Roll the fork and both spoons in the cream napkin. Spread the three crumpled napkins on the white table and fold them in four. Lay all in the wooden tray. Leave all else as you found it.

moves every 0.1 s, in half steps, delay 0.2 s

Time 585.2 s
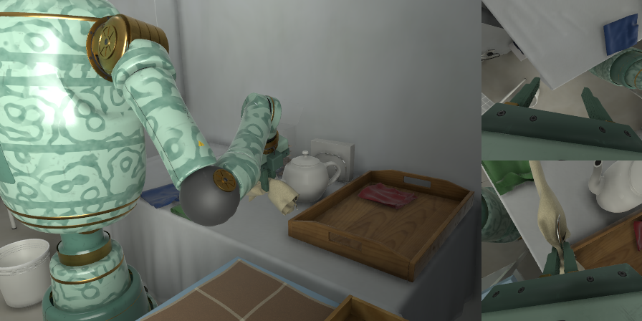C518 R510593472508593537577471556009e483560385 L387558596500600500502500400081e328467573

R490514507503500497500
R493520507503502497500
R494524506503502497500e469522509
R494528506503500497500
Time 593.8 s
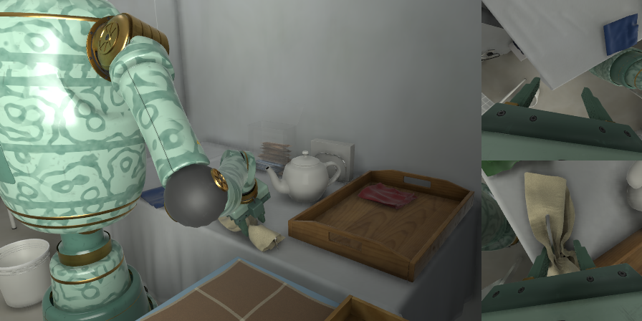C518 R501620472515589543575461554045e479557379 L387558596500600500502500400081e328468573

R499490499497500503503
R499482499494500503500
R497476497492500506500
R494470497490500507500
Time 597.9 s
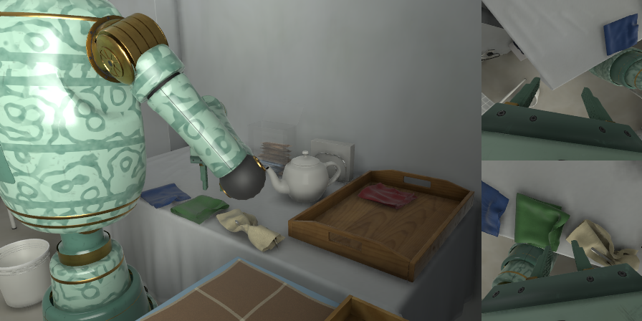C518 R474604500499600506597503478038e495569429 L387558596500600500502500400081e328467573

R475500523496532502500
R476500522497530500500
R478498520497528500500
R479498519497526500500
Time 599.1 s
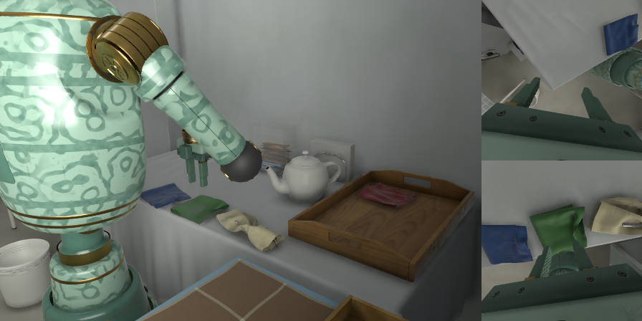C518 R463604510500600500573500432041e495568448 L387558596500600500502500400081e328467573

hold
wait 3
Re513488504
Re536468512
R500500500e551450519
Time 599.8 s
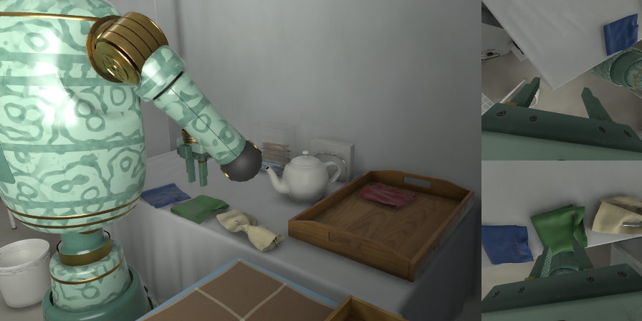C518 R463604511500600500573500431041e495567449 L387558596500600500502500400081e328467573

Re553442523
Re549438524
Re542436526
Re537432527
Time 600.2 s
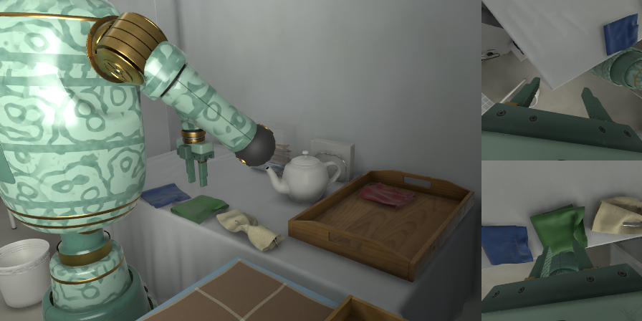C518 R463604511501600501572500431041e504558452 L387558596500600500502500400081e328468573

Re530438526
hold
hold
hold
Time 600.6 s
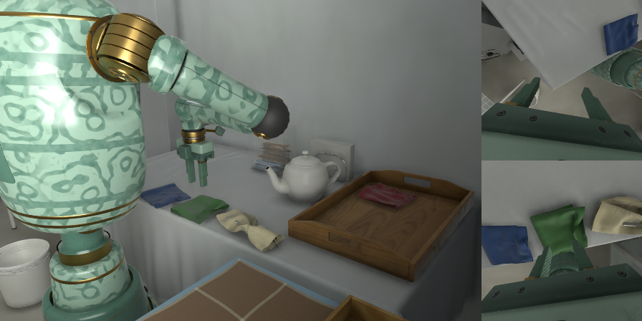C518 R463604511501600501572500431041e511545458 L387558596500600500502500400081e328467573

R500506500499498499496
R499514499497498497493
R494524500496498496500
R494532500494498494497
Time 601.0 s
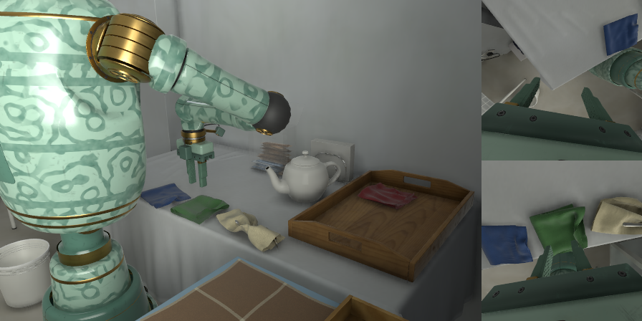C518 R463605511501600500573499432034e512544459 L387558596500600500502500400081e328467573

R494538500493496493500
R494538500493496493497
R496536502496498493500
R497534500497498494500
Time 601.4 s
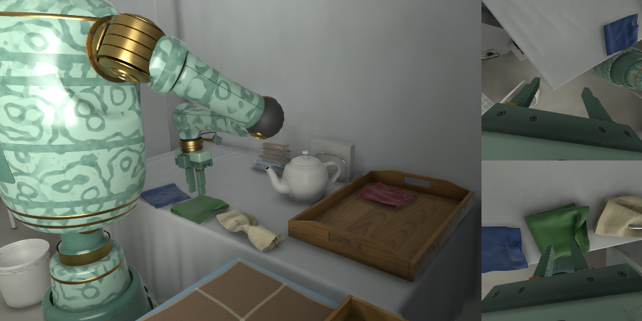C518 R462612511505600495574493433028e508547462 L387558596500600500502500400081e328467573

R497528500
R499524499500500500500
R499524499
R499522499
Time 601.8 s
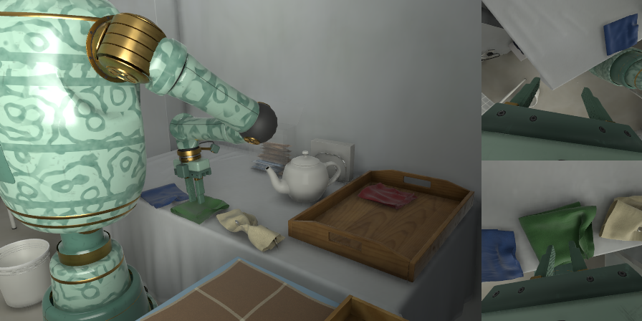C518 R461619511508599493575489434028e505551464 L387558596500600500502500400081e328467573

R500514500
R500510500500500500505
hold
R501502499501500501505
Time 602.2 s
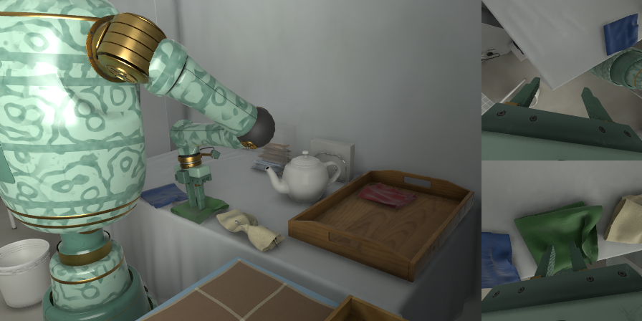C518 R461624511508599493575489434028e503553463 L387558596500600500502500400081e328467573

R504500496503500503500
R506500494503500503505
R506498494
R506498494501500501508
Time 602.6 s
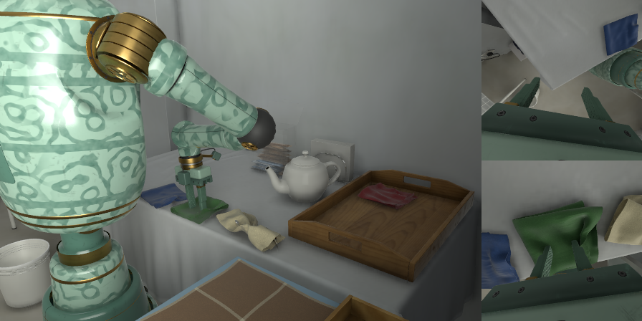C518 R462624511507600494575491434043e504553462 L387558596500600500502500400081e328467573

R506500494503500503500
R506500494503500503507
R507498496
R508498494501500501508
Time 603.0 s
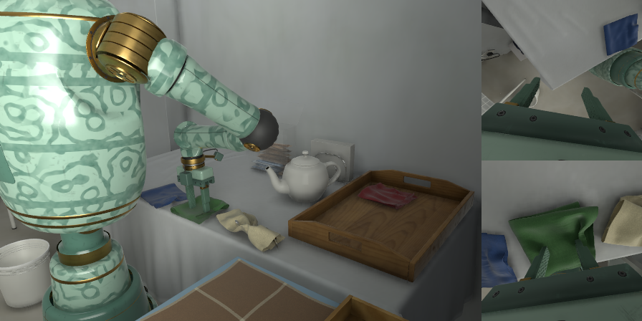C518 R463624509505600495575493434058e505553459 L387558596500600500502500400081e328467573

R507500493
R507500493501500501507
R506500494
R506500494501500501508
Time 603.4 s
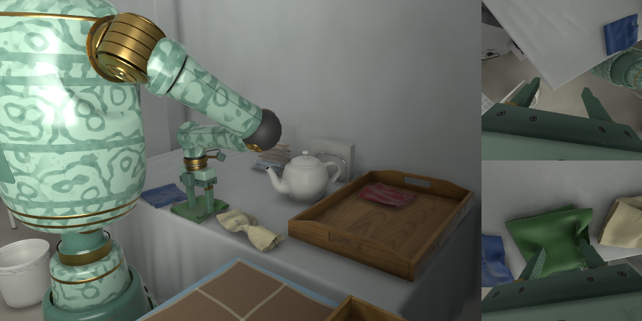C518 R464624508504600496575494434073e506553456 L387558596500600500502500400081e328467573

R507500493
R508500491501500501507
R507500493
R504500496
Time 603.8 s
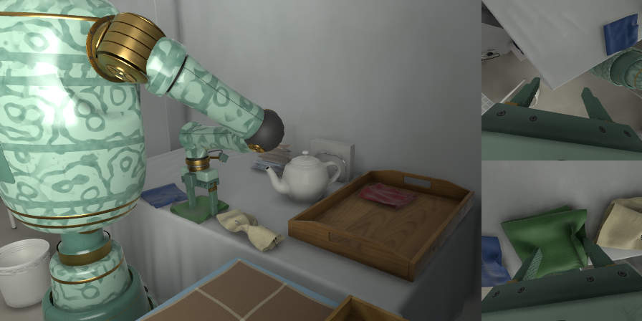C518 R466624507503600497575496434088e508553454 L387558596500600500502500400081e328467573

hold
R500498497
hold
hold
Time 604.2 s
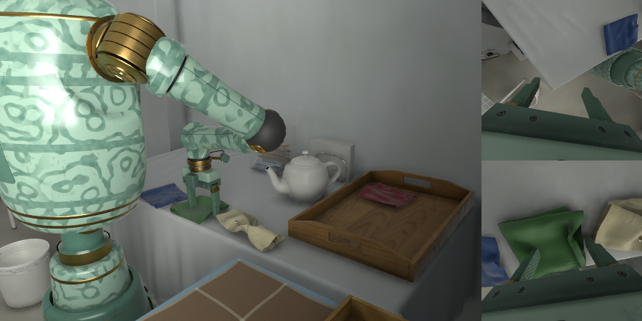C518 R467624506503600498575496434088e508553453 L387558596500600500502500400081e328467573

R500494500
R499486501
R499478501
R499474501
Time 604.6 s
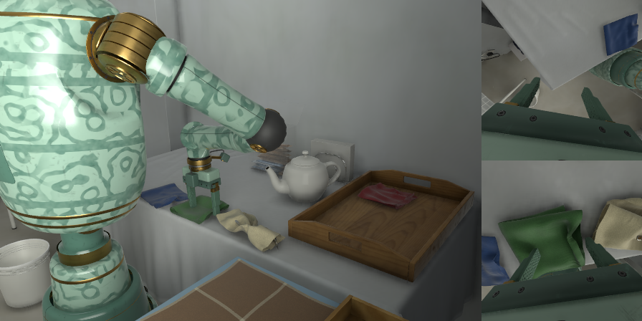C518 R467623506503600498575496434088e509552453 L387558596500600500502500400081e328467573

R497472503
R496474504501500501489
R493480507
R488484513500500500486
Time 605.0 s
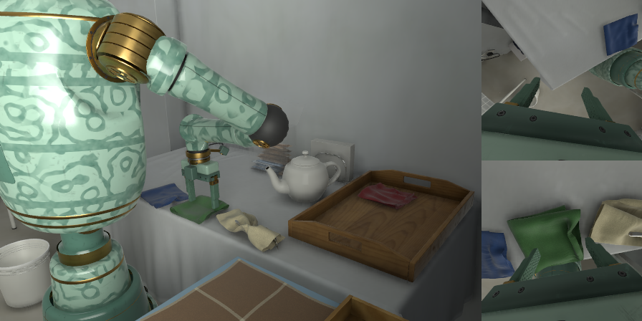C518 R466618507503600498575496434088e510550454 L387558596500600500502500400081e328467573

R478486520
R472486526499498499488
R470488529499496499500
R468490530500496500489
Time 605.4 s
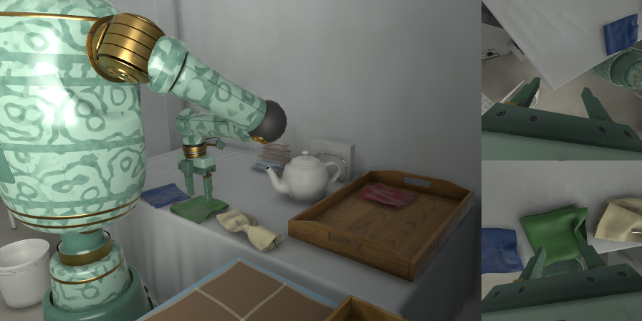C518 R463614510503600498575497434053e509549457 L387558596500600500502500400081e328467573

R470490529
R472490529500498500489
R479494522
R485496513
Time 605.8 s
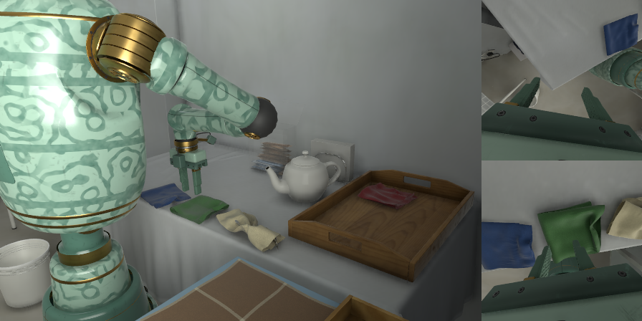C518 R456612517503600498577496436031e505548466 L387558596500600500502500400081e328467573

hold
hold
R500500500
hold
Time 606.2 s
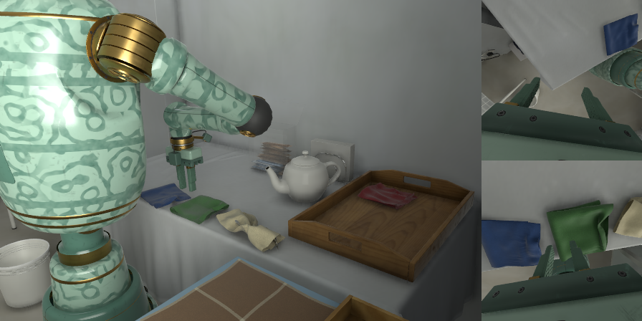C518 R454612519503600497577496436031e502548470 L387558596500600500502500400081e328467573

hold
R499504499
R499510499
R499520501
R497526503
R496532502
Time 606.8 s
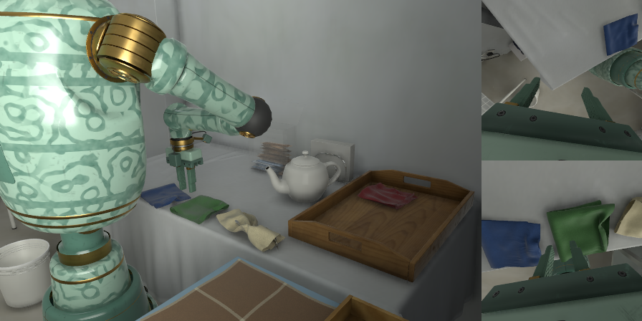C518 R454613519503600498577496436031e502549470 L387558596500600500502500400081e328467573

R497534500
R499532501
R497530503
R496522502
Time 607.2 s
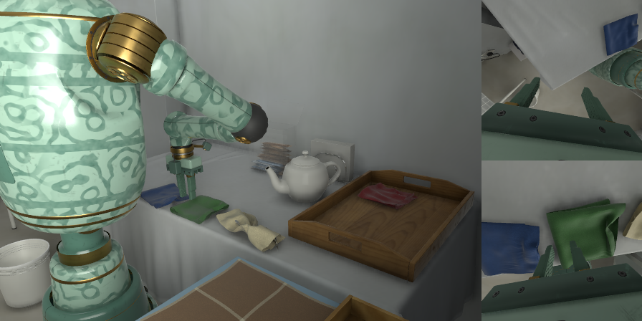C518 R453620520503600497577496436031e500552469 L387558596500600500502500400081e328467573

R497516500
hold
hold
hold
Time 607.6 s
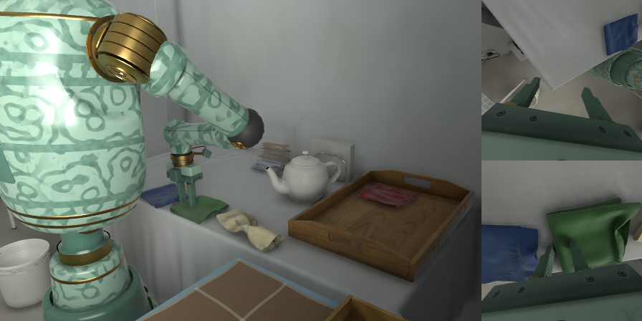C518 R453625520503600497577496436031e497555469 L387558596500600500502500400081e328467573

R500500500500500500496
R500500500500500500493
R500500500501500501500
R500500500501500501497
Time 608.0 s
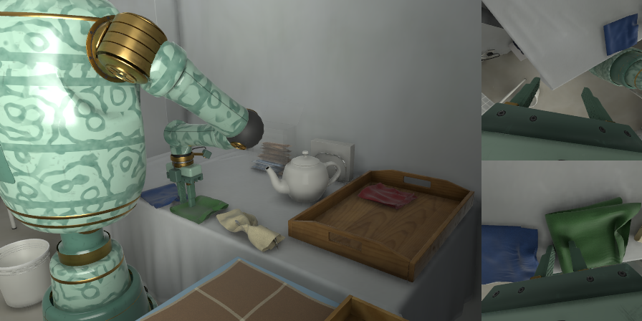C518 R453625520503600497577496436027e497555469 L387558596500600500502500400081e328467573

R500500500501500501500
R499500501503500503497
hold
R499500499503500503496
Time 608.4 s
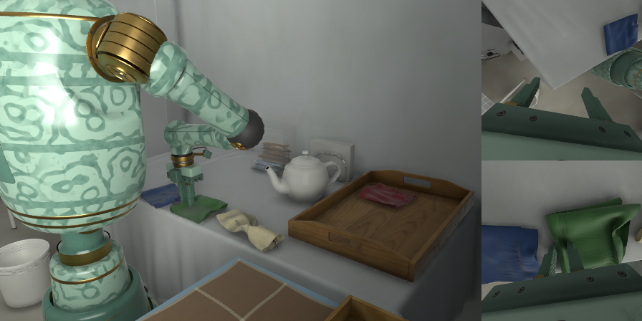C518 R453625520502600498577497436021e497555468 L387558596500600500502500400081e328467573

hold
R497500500501500501497
hold
hold
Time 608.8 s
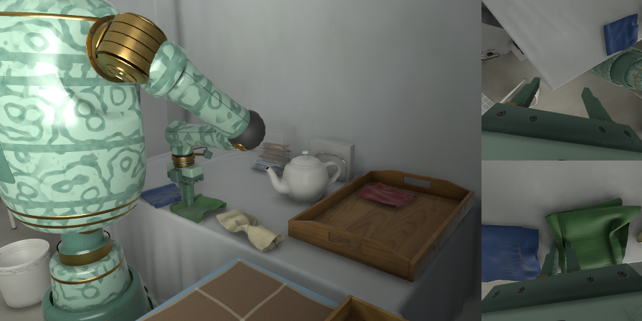C518 R453625520501600500577499436015e498555467 L387558596500600500502500400081e328467573

R500498500
R500496500
hold
hold
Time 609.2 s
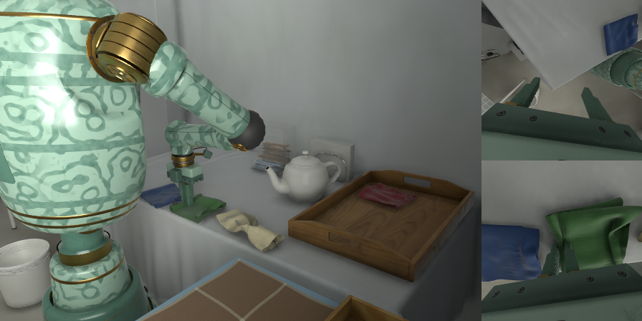C518 R452625521501600500577500436012e498555467 L387558596500600500502500400081e328467573

hold
R501500499501500501497
hold
hold
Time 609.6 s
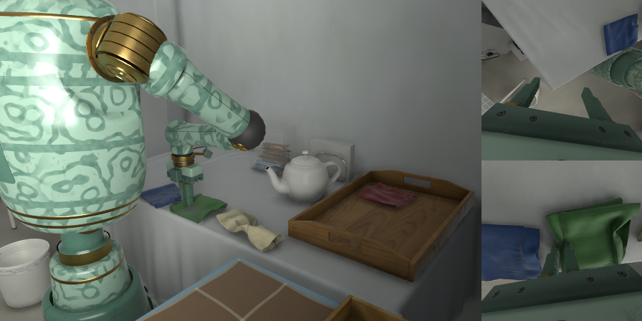C518 R452625521500600500577500436010e498555467 L387558596500600500502500400081e328467573

R499500499
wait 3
R500498500
hold
hold
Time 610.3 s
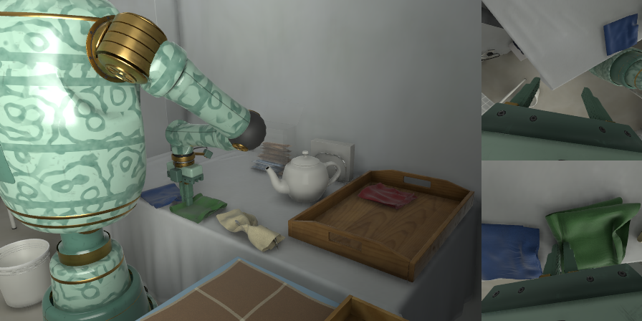C518 R452624521500600501577501436009e498555467 L387558596500600500502500400081e328467573

hold
hold
R500498500
hold
hold
R499500499500500500497
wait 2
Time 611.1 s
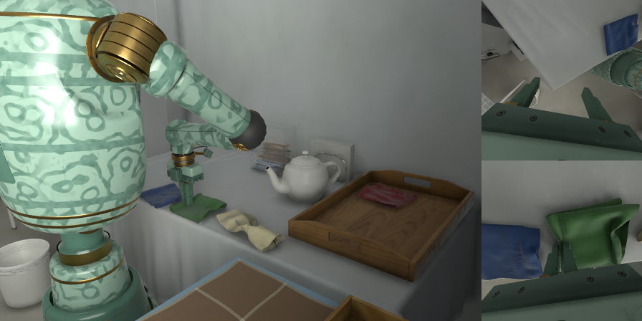C518 R452624521500600501577501436008e499555467 L387558596500600500502500400081e328467573

hold
hold
R501498499499500499500
R501496499497500497509
R501492499494500494500
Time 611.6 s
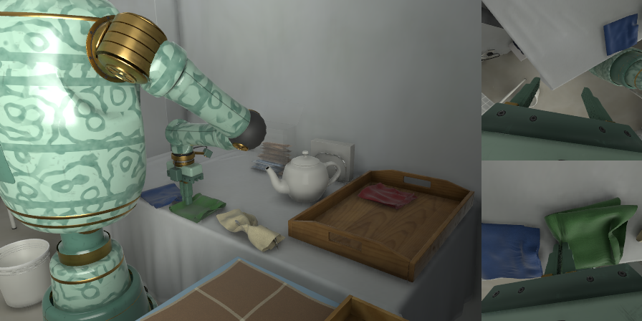C518 R452624521500600501577500436004e499555467 L387558596500600500502500400081e328467573

R501486499493500493509
R501482499491498492500
R501482499491500492500
R503480497491500492500
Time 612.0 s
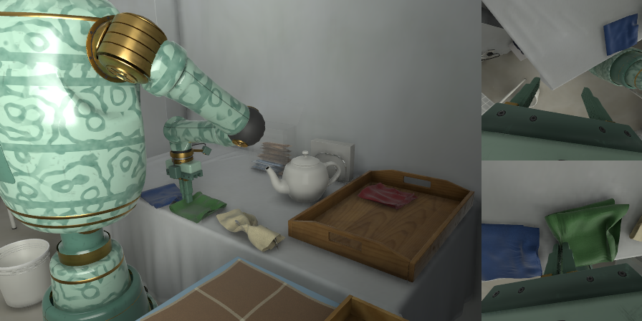C518 R453622520504600497577495436005e498554470 L387558596500600500502500400081e328467573

R501480496493500493500
R503480497494500492500
R504478496494500494500
R506474494494500494500
